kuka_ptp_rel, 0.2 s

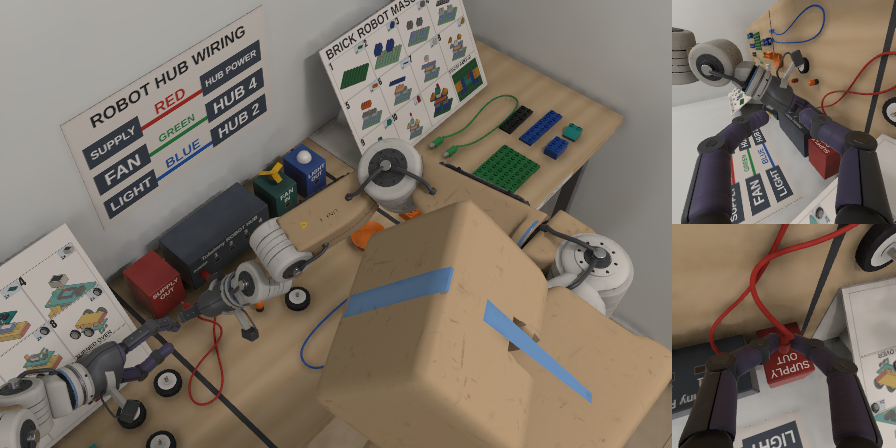R joints 93 0 -121 75 -36 -24 79, 559 -8 59, 60 26 -76, -2 95 31, 5, tips 0 -11 145, 0 11 146. L joints 83 42 -92 84 -29 39 57, 467 89 192, 1 -91 -41, 5 41 -91, 30, tips 0 24 146, 0 -23 147. Torso joints 487. Base. Camera -90 300 1152, 43 -45 -78, -73 -69 -1

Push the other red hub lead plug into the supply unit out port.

R: PTP_REL {A1 -1.41, A2 -1.63, A3 -1.77, A4 -2.79, A5 1.88, A6 0.65, A7 -0.26}
R: GRIP(0.0)
L: PTP_REL {A1 0.01, A2 0.06, A3 -0.04, A4 -0.07, A5 -0.02, A6 0.11, A7 -0.07}
